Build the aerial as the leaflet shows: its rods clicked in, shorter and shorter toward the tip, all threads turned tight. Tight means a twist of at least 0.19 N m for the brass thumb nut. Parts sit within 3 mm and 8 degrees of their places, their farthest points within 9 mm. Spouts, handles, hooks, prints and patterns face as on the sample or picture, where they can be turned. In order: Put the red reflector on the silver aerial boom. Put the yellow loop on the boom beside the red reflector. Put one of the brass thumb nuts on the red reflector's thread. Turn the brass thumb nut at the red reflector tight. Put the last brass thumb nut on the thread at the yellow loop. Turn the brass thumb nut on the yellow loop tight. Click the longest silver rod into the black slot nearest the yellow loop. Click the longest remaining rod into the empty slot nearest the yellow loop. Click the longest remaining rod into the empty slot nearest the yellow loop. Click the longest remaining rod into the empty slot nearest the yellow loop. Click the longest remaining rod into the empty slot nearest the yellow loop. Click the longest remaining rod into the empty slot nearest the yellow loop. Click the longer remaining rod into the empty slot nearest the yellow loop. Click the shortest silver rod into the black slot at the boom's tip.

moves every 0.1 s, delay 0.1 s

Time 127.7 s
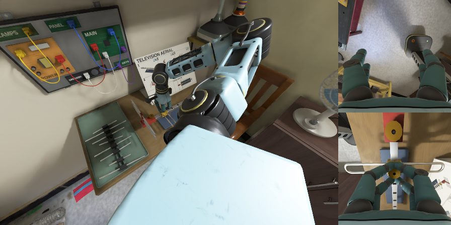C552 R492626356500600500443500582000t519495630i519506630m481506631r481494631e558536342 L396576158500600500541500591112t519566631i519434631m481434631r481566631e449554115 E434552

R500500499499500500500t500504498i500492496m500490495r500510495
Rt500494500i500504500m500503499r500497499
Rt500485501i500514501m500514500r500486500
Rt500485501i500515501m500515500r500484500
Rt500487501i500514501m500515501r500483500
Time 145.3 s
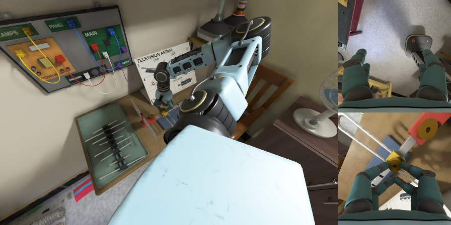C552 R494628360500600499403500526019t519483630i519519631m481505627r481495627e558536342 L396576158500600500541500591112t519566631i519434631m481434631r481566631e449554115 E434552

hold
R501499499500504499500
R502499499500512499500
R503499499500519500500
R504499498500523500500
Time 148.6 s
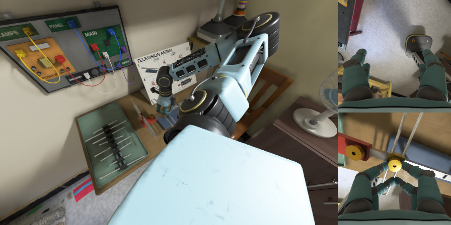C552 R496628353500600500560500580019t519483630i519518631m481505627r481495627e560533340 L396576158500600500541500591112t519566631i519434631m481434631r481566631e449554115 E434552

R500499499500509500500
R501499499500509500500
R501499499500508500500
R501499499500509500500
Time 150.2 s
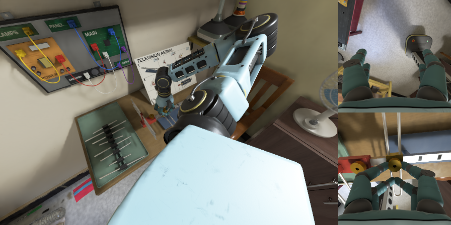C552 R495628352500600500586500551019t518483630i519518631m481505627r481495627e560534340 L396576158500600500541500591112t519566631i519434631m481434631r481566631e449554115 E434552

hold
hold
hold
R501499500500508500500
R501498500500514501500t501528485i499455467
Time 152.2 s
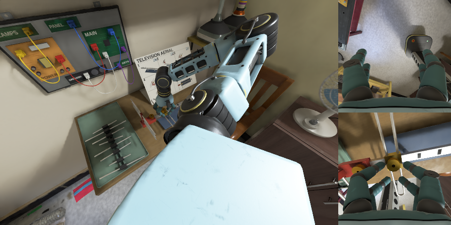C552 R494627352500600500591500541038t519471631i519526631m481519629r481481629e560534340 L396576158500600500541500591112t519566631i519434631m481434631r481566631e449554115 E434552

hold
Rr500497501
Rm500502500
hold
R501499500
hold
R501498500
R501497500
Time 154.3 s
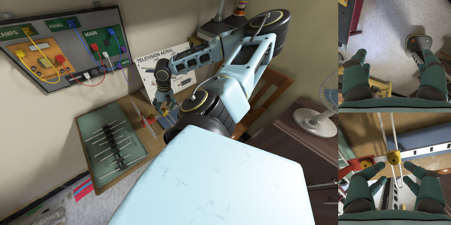C552 R494619352500600500591500541037t519473631i519526631m481526631r481474631e562531337 L396576158500600500541500591112t519566631i519434631m481434631r481566631e449554115 E434552

R497474499t500497500
R493463498
R483454496500499500500
R470451494500497500500
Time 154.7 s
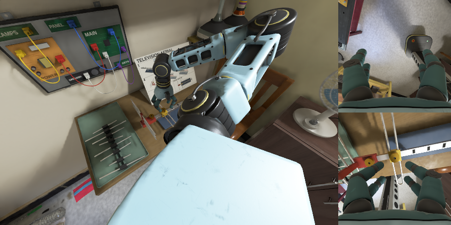C552 R494613352499600500591500541043t519470631i519530631m481530631r481471631e563530336 L396576158500600500541500591112t519566631i519434631m481434631r481566631e449554115 E434552

R454456491500496500500
R440467489499495500500
R428482487499495500500
R421496487499494500500
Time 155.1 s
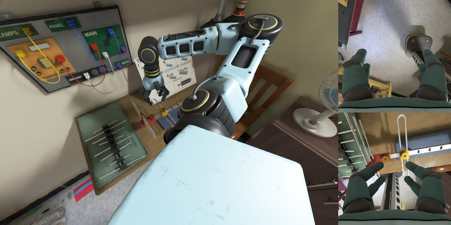C552 R481599350500600501590500544044t519470631i519530631m481530631r481470631e557535343 L396576158500600500541500591112t519566631i519434631m481434631r481566631e449554115 E434552

R418509486500494500500e410576533
R418519486500494501500e409570517
R419527486501494501500e412557504
R421533486501494501500
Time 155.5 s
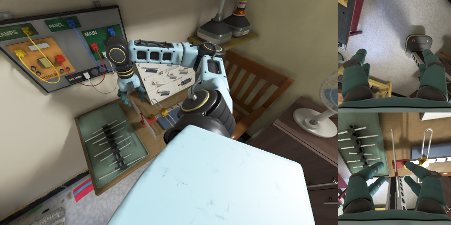C552 R457600346500600499587500550044t519470631i519530631m481530631r481470631e532558355 L396576158500600500541500591112t519566631i519434631m481434631r481566631e449554114 E434552

R424540488501495501500
R426545489501495501500
R430550492501495501500
R434554494501495501500
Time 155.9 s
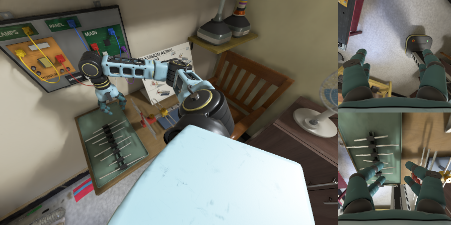C552 R433611343501600499584500555044t519470631i519530631m481530631r481470631e507571352 L396576158500600500541500591112t519566631i519434631m481434631r481566631e450554115 E434552

R442556497501495501500
R450557500
R462552503502497502500
R473546505
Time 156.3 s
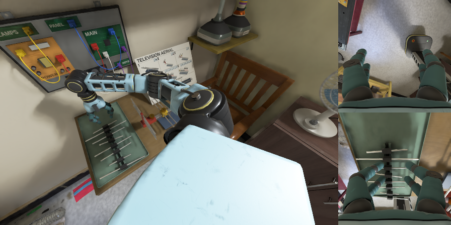C552 R414628343501600498581500559044t519470631i519530631m481530631r481470631e490577344 L396576158500600500541500591112t519566631i519434631m481434631r481566631e450554115 E434552

R484535505
R491525504
R496515503
hold
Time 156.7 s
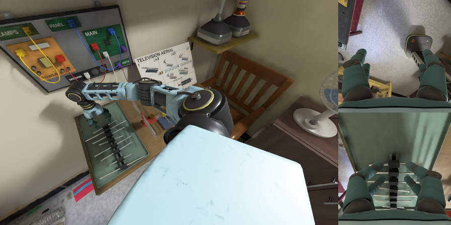C552 R406640344500600499580500560044t519470631i519530631m481530631r481470631e483580338 L396576158500600500541500591112t519566631i519434631m481434631r481566631e450554115 E434552

hold
hold
hold
hold
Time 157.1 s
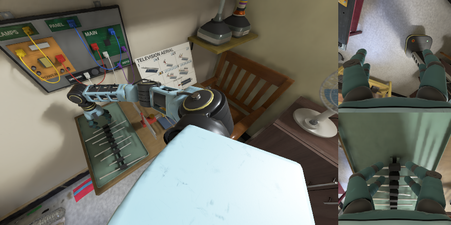C552 R406642344500600500580500560044t519470631i519530631m481530631r481470631e482581337 L396576158500600500541500591112t519566631i519434631m481434631r481566631e450554115 E434552

R501505500
R501510500
R501516500500499500500
R501519500
R501517500
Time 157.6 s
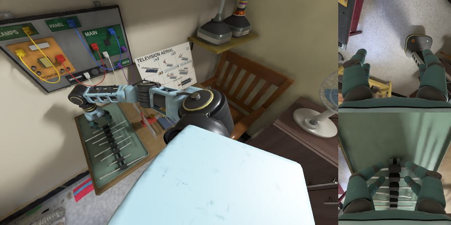C552 R406645344500600500580500560044t519470631i519530631m481530631r481470631e482581336 L396576158500600500541500591112t519566631i519434631m481434631r481566631e450554115 E434552

R501512501
R500507501
R500503502
R499501503
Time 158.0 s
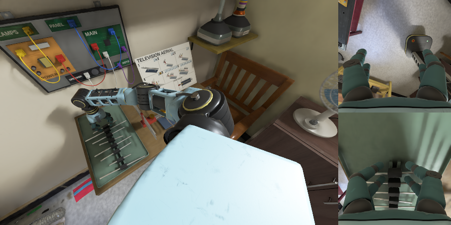C552 R405649345500600500579500561044t519470631i519530631m481530631r481470631e481583335 L396576158500600500541500591112t519566631i519434631m481434631r481566631e450554115 E434552

R498500504
R498499505
R498499505
R498499505
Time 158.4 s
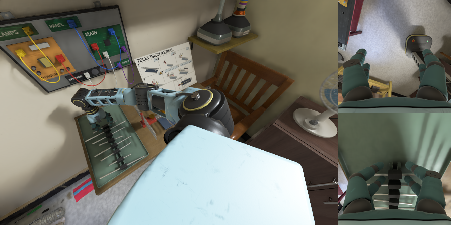C552 R405650346500600500580500561044t519470631i519530631m481530631r481470631e480582334 L396576158500600500541500591112t519566631i519434631m481434631r481566631e450554115 E434552

R498500504
R499500503
hold
R501498500500500500500
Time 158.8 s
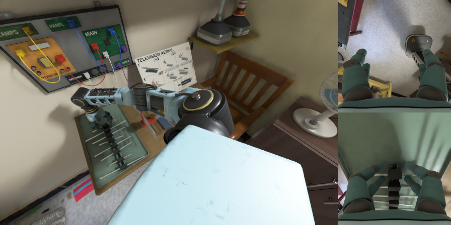C552 R404650347500600500580500561044t519470631i519530631m481530631r481470631e478582333 L396576158500600500541500591112t519566631i519434631m481434631r481566631e450554115 E434552

R502496499
R503491498e501495504
R503487499
R502482499
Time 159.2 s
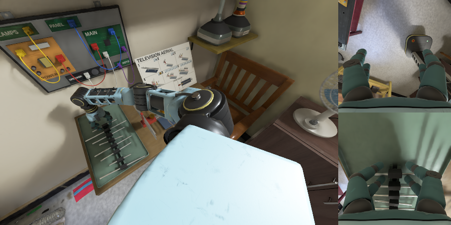C552 R404649347500600500580500561044t519470631i519530631m481530631r481470631e479582334 L396576158500600500541500591112t519566631i519434631m481434631r481566631e450554115 E434552

R502481500
R501485500
hold
R501496500
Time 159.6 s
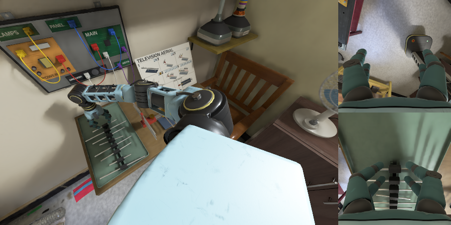C552 R404644347500600500580500561044t519470631i519530631m481530631r481470631e480580336 L396576158500600500541500591112t519566631i519434631m481434631r481566631e450554115 E434552

hold
hold
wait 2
R504496497500499500500t500506500i500494500m500494500r500506500
R506493494500497500500t500503500i500496500m500496500r500505500
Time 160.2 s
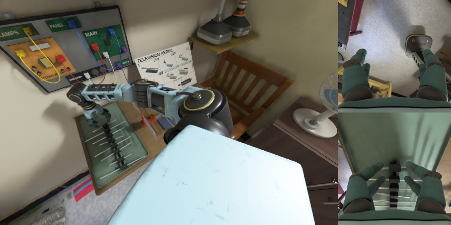C552 R404643347500600500580500561044t519470631i519530631m481530631r481470631e480580336 L396576158500600500541500591112t519566631i519434631m481434631r481566631e450554115 E434552

R509489491500492499500t500513497i500480495m500480495r500521494
R512487489501485498500t500505500i500495500m500496500r500505500
R513487489501477497500i500497501m500497501r500504501
R513488489502470496500t500501501i500501502m500501502r500498502
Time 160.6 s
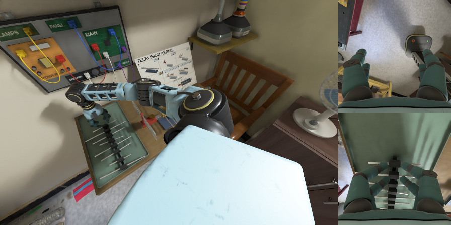C552 R406640344501600500575499566022t519480630i519518629m481518629r481483629e482580338 L396576158500600500541500591112t519566631i519434631m481434631r481566631e450554115 E434552

R512491491501465495500t500510497i500484495m500484495r500516495
R510493493501462494500t500502500i500499500m500498500r500501500
R510496495501461494500t500508497i500486495m500487495r500513495
R509497496500460494500t500496502i500507502m500507502r500492502e497493502
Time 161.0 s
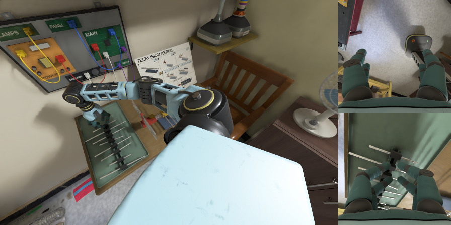C552 R409637341505600503548495588011t519485629i519512629m481512629r481489629e483579339 L396576158500600500541500591112t519566631i519434631m481434631r481566631e450554115 E434552

R508498497500460493500i500506502m500506502e496493501
R507499498499460493500r500491503e495493500
R507501498499460492500e495495499
R507501499498461492500
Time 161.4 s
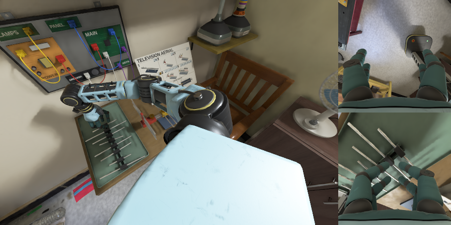C552 R412636340510599507506493600019t519482631i519517630m481517630r481483630e483577340 L396576158500600500541500591112t519566631i519434631m481434631r481566631e450554115 E434552

R506501500498463492500
R505501500498466493500
R504501500498471494500
R504502500498476495500
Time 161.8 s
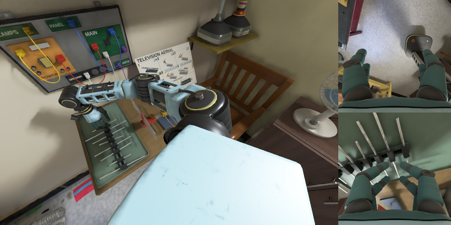C552 R413637340515598510465496594021t519481631i519518631m481518631r481482631e482575340 L396576158500600500541500591112t519566631i519434631m481434631r481566631e450554115 E434552

R503501500499483496500
R503501500499489497500
hold
hold
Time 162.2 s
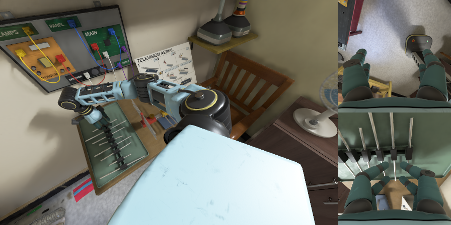C552 R414637340517598512445500584021t519481631i519518631m481518631r481482631e481575339 L396576158500600500541500591112t519566631i519434631m481434631r481566631e450554115 E434552

R501500501500498500500
hold
hold
R502499500
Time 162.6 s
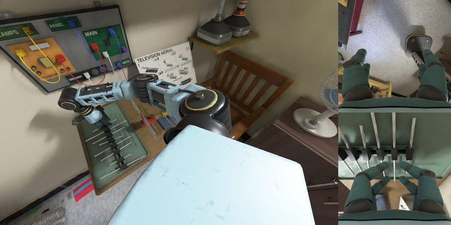C552 R414637340518598512443500582021t519481631i519518631m481518631r481482631e481575339 L396576158500600500541500591112t519566631i519434631m481434631r481566631e450554115 E434552

hold
hold
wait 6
R501504501
R501509500
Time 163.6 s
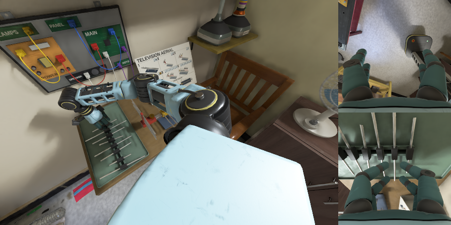C552 R414637340517598512442500582021t519481631i519518631m481518631r481482631e481575339 L396576158500600500541500591112t519566631i519434631m481434631r481566631e450554115 E434552

R501517500
R500522499499501501500
R500524500
R500522500
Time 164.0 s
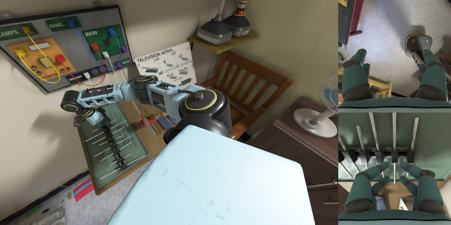C552 R414642340518598512443501582021t519481631i519518631m481518631r481482631e480577338 L396576158500600500541500591112t519566631i519434631m481434631r481566631e450554115 E434552

R501518500500500500500
R501512500
R501507500
hold
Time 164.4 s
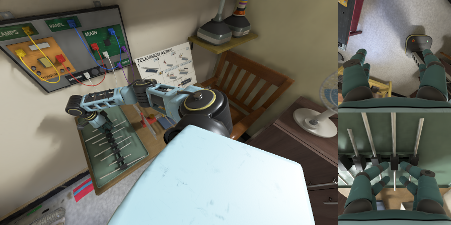C552 R414648340518598511443501582021t519481631i519518631m481518631r481482631e480579336 L396576158500600500541500591112t519566631i519434631m481434631r481566631e450554115 E434552

hold
hold
hold
Rt500505500i500495500m500496500r500505500
hold
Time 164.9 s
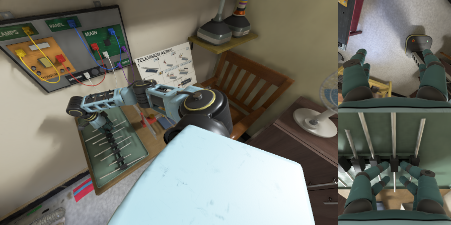C552 R414649340517598511443501582021t519481631i519518631m481518631r481482631e480579336 L396576158500600500541500591112t519566631i519434631m481434631r481566631e450554115 E434552

Rt500505500m500496500r500505500
Ri500495500m500496500r500505500
Rt500500499i500501500m500496500r500505500
Rm500496500r500505500
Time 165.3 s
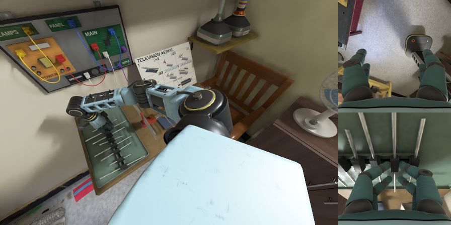C552 R414649340517598511443501582013t519485631i519515632m481514631r481487631e480579336 L396576158500600500541500591112t519566631i519434631m481434631r481566631e450554115 E434552

Ri500501500m500496501r500505500
Rm500496500r500505500
Rt500499501m500495500r500505500
Rm500494500
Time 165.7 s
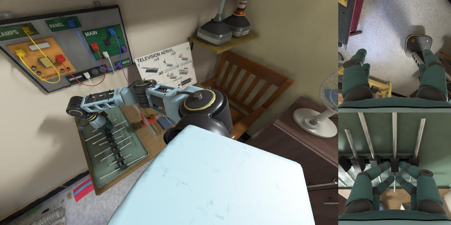C552 R414649340518598511443501582015t519485630i519516632m481509631r481493631e480579336 L396576158500600500541500591112t519566631i519434631m481434631r481566631e450554115 E434552

Rt500505498i500489496m500490496r500509496
Rt500519491i500471485m500474484r500526483
Rt500529483i500459471m500462468r500539467
Rt500530482i500458468m500460465r500540464
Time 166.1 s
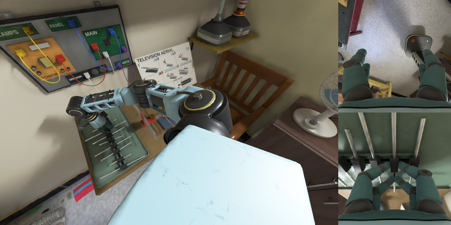C552 R414649340518598511443501582010t519486630i519513630m481506631r481495631e480579336 L396576158500600500541500591112t519566631i519434631m481434631r481566631e450554115 E434552

Rt500528483
hold
Rt500527484
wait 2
R502494501
R502487501
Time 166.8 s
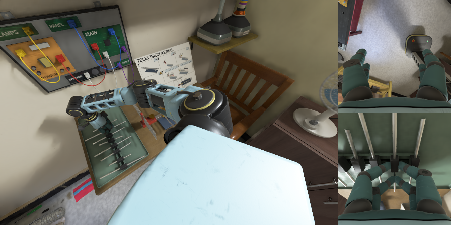C552 R414649340518598511443501582009t519487629i519513630m481505630r481496630e480579336 L396576158500600500541500591112t519566631i519434631m481434631r481566631e450554115 E434552

R502474501
R502462500e503484510
R504447501500498500500
R509435503499496500500
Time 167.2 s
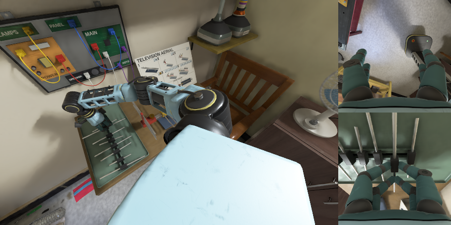C552 R414641340517598511443500582009t519487629i519513630m481505630r481496630e481577338 L396576158500600500541500591112t519566631i519434631m481434631r481566631e450554115 E434552

R516427505499492501500
R526425508498488501500
R537429512498483501500e533472527
R547436516498478500500e544467529
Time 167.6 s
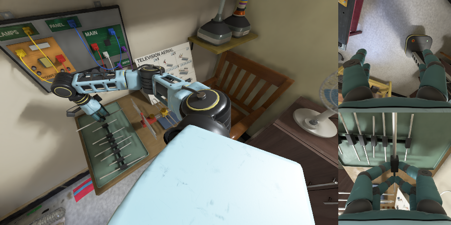C552 R419619341514598512436500577009t519487629i519513630m481505630r481496630e486570345 L396576158500600500541500591112t519566631i519434631m481434631r481566631e450554115 E434552

R556447518498473500500e555469528
R562458520497470500500e564474524
R566470521497468500500
R568479522498466500500i500458467
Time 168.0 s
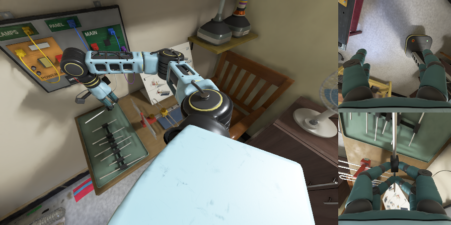C552 R435602347509599514417500555009t519487629i519513630m481505630r481496630e502560353 L396576158500600500541500591112t519566631i519434631m481434631r481566631e450554115 E434552

R570489522498465500500
R570496522499465500500
R570503521500465500500
R570508522501465500500
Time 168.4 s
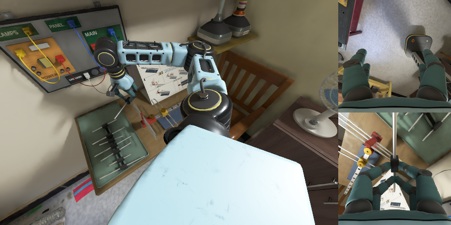C552 R456599354503599514402500521009t519487629i519513630m481505630r481496630e527555356 L396576158500600500541500591112t519566631i519434631m481434631r481566631e450554115 E434552

R570513521501465500500
R569517521501466500500
R568523521502467500500
R565527520503468500500
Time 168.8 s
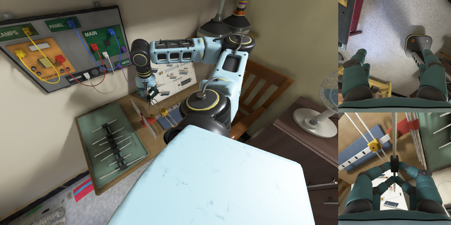C552 R477603361496599516401499484009t519487629i519513630m481505630r481496630e553546347 L396576158500600500541500591112t519566631i519434631m481434631r481566631e449554115 E434552

R560532519503470500500
R554535516503473500500e535484462
R544535513503478500500
R533533510503484500500
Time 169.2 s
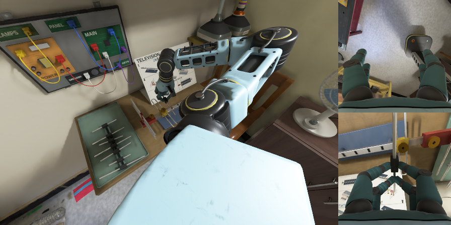C552 R495614366491598516411499454009t519487629i519513630m481505630r481496630e568538334 L396576158500600500541500591112t519566631i519434631m481434631r481566631e449554115 E434552

R521528506502490500500
R512521503501494500500
R506513501
hold
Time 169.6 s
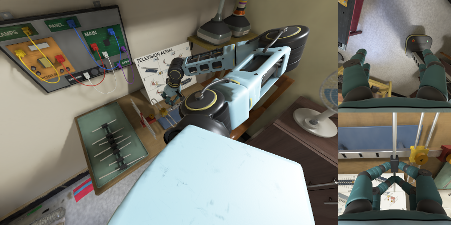C552 R502622368488598517418500443009t519487629i519513630m481505630r481496630e571537329 L396576158500600500541500591112t519566631i519434631m481434631r481566631e449554115 E434552

hold
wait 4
R499499499
hold
Rt500527485i500458466
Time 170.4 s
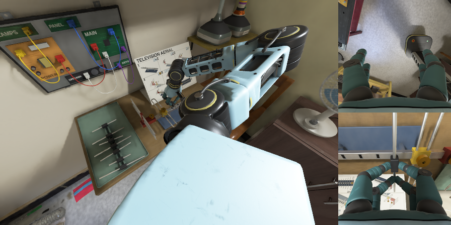C552 R502623368488598517418500443009t519487629i519513630m481505630r481496630e571537330 L396576158500600500541500591112t519566631i519434631m481434631r481566631e449554115 E434552

hold
hold
R501502500499500501500
R501504500499499503500
R501506499499499504500
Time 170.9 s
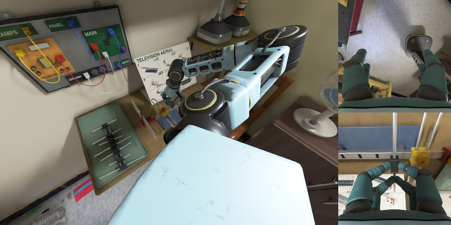C552 R502623368488598517418500443009t519487629i519513630m481505630r481496630e571537330 L396576158500600500541500591112t519566631i519434631m481434631r481566631e449554115 E434552

R501507499499499504500
R501507499
R501507499
R501507500
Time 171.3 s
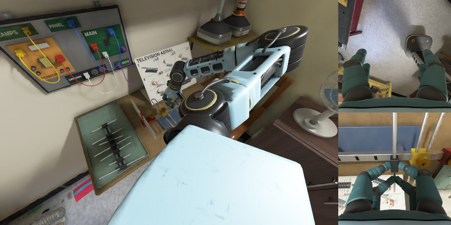C552 R502625368484598516418496442009t519487629i519513630m481505630r481496630e572537329 L396576158500600500541500591112t519566631i519434631m481434631r481566631e449554115 E434552

R501507500
R500506500
R500505500
R501508499
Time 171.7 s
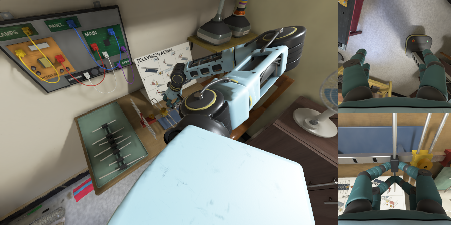C552 R502627368484597515419496442009t519487629i519513630m481505630r481496630e571537330 L396576158500600500541500591112t519566631i519434631m481434631r481566631e449554115 E434552

R501511499
R501514499
R501517499
R501517500t500528484i500459469
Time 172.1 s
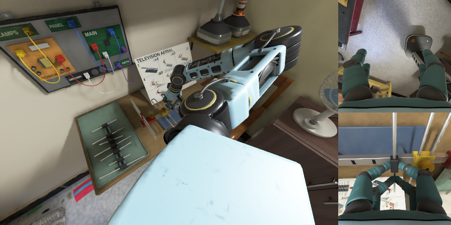C552 R502629369484597516419496442009t518487629i519512630m481505630r481496630e570537331 L396576158500600500541500591112t519566631i519434631m481434631r481566631e449554115 E434552

R501515500
R501507500e501504500
R501499500e504503496
R501497500
